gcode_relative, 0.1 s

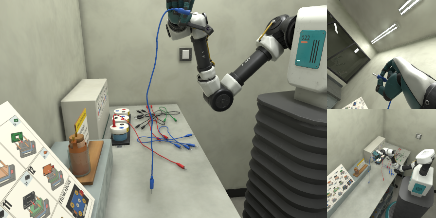R 476 -18 550, 42 86 -29, -4 34 94, 1, tips 19 33 107, 19 53 108, 7 46 62, -10 44 55, -22 42 50. Base. Camera 715 561 512, -29 -90 -33, -95 31 0

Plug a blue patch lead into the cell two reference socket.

G91 G1 X0.0 Y0.0 Z0.0 A0.2 B-0.3 C0.0 S0.0
